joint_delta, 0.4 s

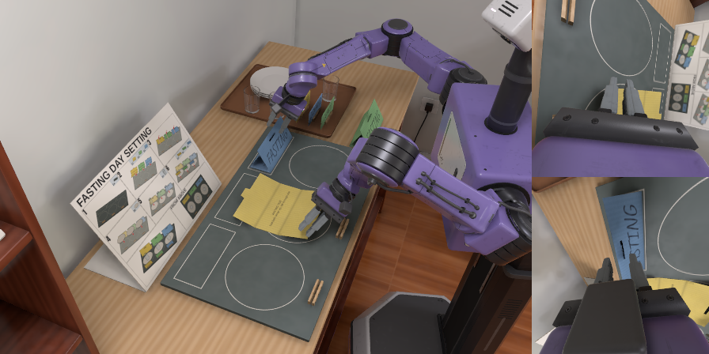R joints 97 62 81 106 46 91 -54, 565 -307 128, 34 -11 -93, -89 27 -36, 32. L joints 124 -2 48 117 -78 -87 40, 452 59 80, 59 35 -73, 80 -30 51, 14. Torso joints 716. Base. Camera 464 930 1094, 8 -72 -69, -99 -11 0

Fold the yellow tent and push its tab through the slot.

R501500500500500500499500 L459440580548269551703500 B500500500
